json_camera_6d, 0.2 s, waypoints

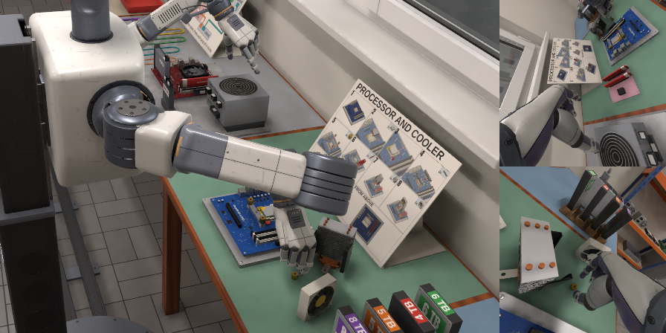R 104 214 1421, -8 82 56, 39 55 -74, 16, tips 15 25 124, 16 69 126, 6 43 74, -10 40 66, -22 39 60. L -18 -287 1785, 17 66 73, -68 -46 57, 65, tips 15 7 124, 15 -101 125, 6 -44 74, -10 -40 66, -21 -39 60. Camera 1008, 8 -82 -56
{"right": {"position": [0.104, 0.214, 1.421], "rotation": [0.916, -0.158, 0.368, 0.391, 0.547, -0.740], "gripper": 0.016, "thumb": [0.015, 0.025, 0.124], "index": [0.016, 0.069, 0.126], "middle": [0.006, 0.043, 0.074], "ring": [-0.010, 0.040, 0.066], "little": [-0.022, 0.039, 0.060]}, "left": {"position": [-0.018, -0.287, 1.785], "rotation": [-0.712, 0.594, -0.375, -0.682, -0.458, 0.570], "gripper": 0.065, "thumb": [0.015, 0.007, 0.124], "index": [0.015, -0.101, 0.125], "middle": [0.006, -0.044, 0.074], "ring": [-0.010, -0.040, 0.066], "little": [-0.021, -0.039, 0.060]}}

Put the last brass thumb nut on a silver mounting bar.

{"right": {"position": [0.103, 0.227, 1.430], "rotation": [0.916, -0.157, 0.369, 0.392, 0.540, -0.745], "gripper": 0.016, "thumb": [0.015, 0.025, 0.124], "index": [0.015, 0.069, 0.125], "middle": [0.006, 0.043, 0.074], "ring": [-0.010, 0.040, 0.066], "little": [-0.021, 0.039, 0.060]}, "left": {"position": [-0.018, -0.287, 1.785], "rotation": [-0.711, 0.595, -0.375, -0.683, -0.458, 0.569], "gripper": 0.064, "thumb": [0.015, 0.007, 0.124], "index": [0.015, -0.101, 0.125], "middle": [0.006, -0.044, 0.074], "ring": [-0.010, -0.040, 0.066], "little": [-0.021, -0.039, 0.060]}}
